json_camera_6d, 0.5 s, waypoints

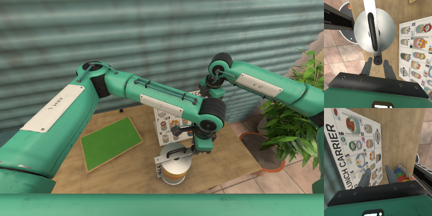R 214 -18 599, 0 67 74, 38 69 -62, 43. L 133 155 482, 1 66 75, 4 -75 66, 35. Base. Head 0 48. Camera 716, 0 -67 -74
{"right": {"position": [0.214, -0.018, 0.599], "rotation": [0.925, -0.283, 0.253, 0.380, 0.688, -0.618], "gripper": 0.043}, "left": {"position": [0.133, 0.155, 0.482], "rotation": [-0.999, -0.029, 0.034, 0.044, -0.747, 0.663], "gripper": 0.035}, "base": [0.000, 0.000, 0.000], "head": [0.000, 0.836]}

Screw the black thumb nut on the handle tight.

{"right": {"position": [0.214, -0.018, 0.599], "rotation": [0.925, -0.284, 0.252, 0.380, 0.688, -0.619], "gripper": 0.043}, "left": {"position": [0.133, 0.154, 0.481], "rotation": [-0.653, 0.565, -0.505, -0.758, -0.486, 0.436], "gripper": 0.035}, "base": [0.000, 0.000, 0.000], "head": [-0.001, 0.836]}
